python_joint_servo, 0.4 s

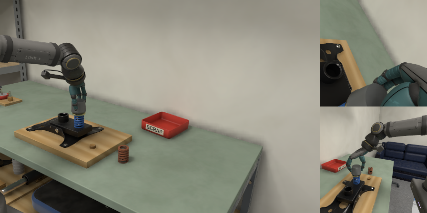R joints 106 -39 97 99 67 53 -50, 531 135 143, -2 0 -100, 93 37 -2, 39, tips 11 16 104, 17 67 105, 3 68 105. Torso joints 494. Base. Camera -194 -507 493, 86 38 -34, 43 -90 7
arm.servo_j([1.849, -0.678, 1.686, 1.727, 1.166, 0.917, -0.866])
arm.gripper.move(0.039)
arm.move_thumb(0.011, 0.016, 0.104)
arm.move_index(0.017, 0.067, 0.105)
arm.move_middle(0.003, 0.068, 0.105)
torso.move(0.494)
base.move(0.000, 0.000, 0.000)

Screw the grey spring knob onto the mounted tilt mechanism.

arm.servo_j([1.750, -1.178, 1.400, 1.579, 0.948, 1.120, 0.379])
arm.gripper.move(0.024)
arm.move_thumb(0.015, 0.043, 0.095)
arm.move_index(0.017, 0.048, 0.101)
arm.move_middle(0.003, 0.057, 0.103)
